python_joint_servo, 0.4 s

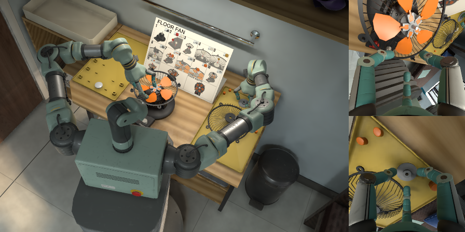R joints 93 48 -109 58 -106 91 -98, 584 -455 817, 0 0 -100, -17 -99 0, 50, tips 0 -33 147, 29 16 146, -28 16 147. L joints 96 33 -82 114 -98 86 9, 417 13 982, -6 -45 -89, 69 -67 29, 63, tips 0 39 147, 34 -20 146, -34 -20 147. Torso joints 286. Base. Camera -461 -213 2167, 54 6 -84, 18 -98 5
right.servo_j([1.625, 0.832, -1.911, 1.018, -1.851, 1.593, -1.717])
right.gripper.move(0.050)
right.move_thumb(0.000, -0.033, 0.147)
right.move_index(0.029, 0.016, 0.146)
right.move_middle(-0.028, 0.016, 0.147)
left.servo_j([1.677, 0.571, -1.426, 1.991, -1.716, 1.500, 0.162])
left.gripper.move(0.063)
left.move_thumb(0.000, 0.039, 0.147)
left.move_index(0.034, -0.020, 0.146)
left.move_middle(-0.034, -0.020, 0.147)
torso.move(0.286)
base.move(0.000, 0.000, 0.000)

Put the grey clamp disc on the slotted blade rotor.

right.servo_j([1.587, 0.826, -1.901, 1.006, -1.845, 1.558, -1.707])
right.move_thumb(0.000, -0.034, 0.147)
right.move_middle(-0.029, 0.017, 0.146)
left.servo_j([1.750, 0.721, -1.565, 1.877, -1.748, 1.663, -0.132])
left.gripper.move(0.048)
left.move_thumb(0.000, 0.032, 0.146)
left.move_index(0.027, -0.015, 0.146)
left.move_middle(-0.026, -0.015, 0.146)
